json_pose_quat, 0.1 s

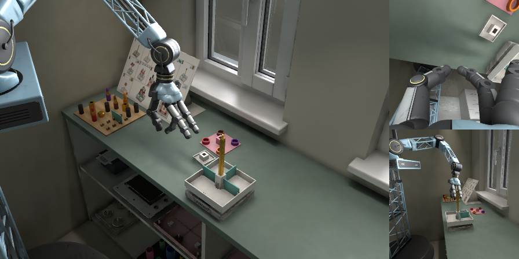R 553 94 144, -14 -17 -97, 55 -83 7, 13, tips 0 -19 175, 30 123 159, 0 17 178, -30 125 157. Base. Camera 165 -1034 1009, 33 73 -59, 91 -41 0
{"arm": {"position": [0.553, 0.094, 0.144], "rotation": [0.063, 0.953, 0.283, -0.092], "gripper": 0.013, "thumb": [0.000, -0.019, 0.175], "index": [0.030, 0.123, 0.159], "middle": [0.000, 0.017, 0.178], "ring": [-0.030, 0.125, 0.157]}, "base": [0.000, 0.000, 0.000]}

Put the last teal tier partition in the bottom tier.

{"arm": {"position": [0.534, 0.150, 0.137], "rotation": [0.043, 0.984, 0.141, -0.101], "thumb": [0.000, -0.019, 0.176], "index": [0.030, 0.126, 0.156], "middle": [0.000, 0.016, 0.178], "ring": [-0.030, 0.124, 0.157]}}
